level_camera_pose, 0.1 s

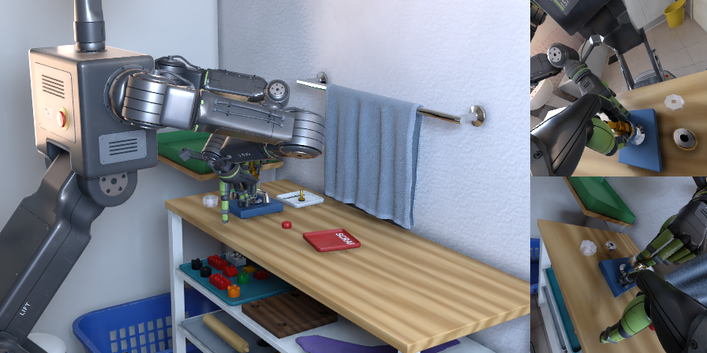R -78 647 1939, 2 100 6, 40 -7 91, 92, tips 15 -7 124, 24 101 125, 6 101 125, -10 40 66, -21 39 60. L -34 578 2038, 0 100 1, 51 -1 86, 22, tips 15 -27 124, 24 -64 125, 6 -64 125, -10 -40 66, -21 -39 59. Base. Camera 681, 0 28 96, 100 0 0
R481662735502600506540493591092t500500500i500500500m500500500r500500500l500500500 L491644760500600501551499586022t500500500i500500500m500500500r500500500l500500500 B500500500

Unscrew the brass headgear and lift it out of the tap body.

R480663734501600504540496591090m500495502l501500500 L492644760500600501542499591005t501486496i499506498m500508497r500500497l500500497
